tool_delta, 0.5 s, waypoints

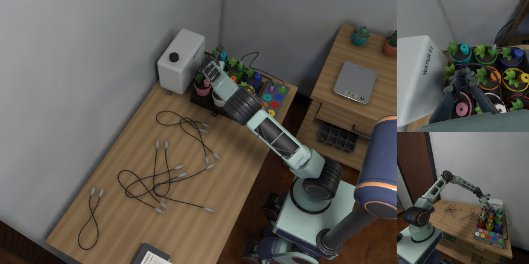R 82 1340 1105, 13 77 63, 98 1 -22, 12. Base. Camera 1511, 0 87 50, 100 0 0

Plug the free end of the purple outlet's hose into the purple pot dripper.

R500500500500501500512 B500500500
